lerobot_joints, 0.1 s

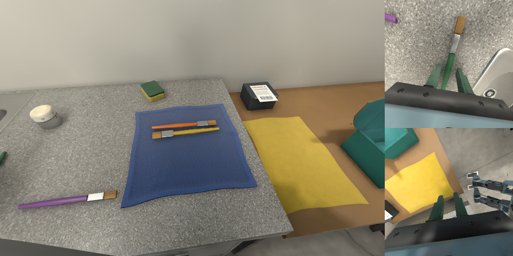R joints 108 69 -52 126 106 -115 -30, 372 -331 585, 1 1 -100, -100 0 -1, 24. L joints 113 108 -87 121 91 -88 35, 298 534 450, 0 0 -100, -37 93 0, 36. Torso joints 401. Base. Head 7 47. Camera 195 10 832, 68 8 -73, 12 -99 0
{"right_j1.pos": 108.3, "right_j2.pos": 69.3, "right_j3.pos": -52.4, "right_j4.pos": 126.2, "right_j5.pos": 105.6, "right_j6.pos": -114.6, "right_j7.pos": -30.4, "right_grip.pos": 22, "left_j1.pos": 112.9, "left_j2.pos": 107.7, "left_j3.pos": -87.0, "left_j4.pos": 121.4, "left_j5.pos": 90.7, "left_j6.pos": -88.4, "left_j7.pos": 35.1, "left_grip.pos": 33, "t1.pos": 400.6, "forward.pos": 0.0, "left.pos": 0.0, "turn_left.pos": 0.0, "pan.pos": 7.0, "tilt.pos": 47.0}

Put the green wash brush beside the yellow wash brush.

{"right_j1.pos": 108.4, "right_j2.pos": 69.2, "right_j3.pos": -52.3, "right_j4.pos": 126.2, "right_j5.pos": 105.7, "right_j6.pos": -114.8, "right_j7.pos": -30.4, "right_grip.pos": 22, "left_j1.pos": 112.5, "left_j2.pos": 107.8, "left_j3.pos": -86.5, "left_j4.pos": 121.4, "left_j5.pos": 90.9, "left_j6.pos": -88.3, "left_j7.pos": 35.2, "left_grip.pos": 33, "t1.pos": 400.0, "forward.pos": 0.1, "left.pos": 0.0, "turn_left.pos": 0.0, "pan.pos": 6.9, "tilt.pos": 47.2}
